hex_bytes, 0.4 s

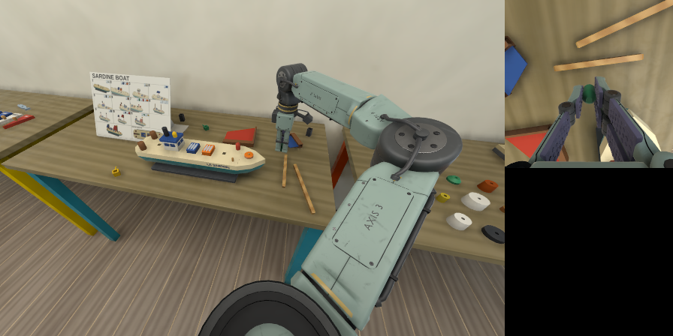R 115 422 559, 0 100 0, -31 0 -95, 15. Base. Head 12 44. Camera 1333, 0 70 72, 100 0 0

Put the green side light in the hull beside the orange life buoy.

65E93F7337FC7FB7CBFF0800800800800800
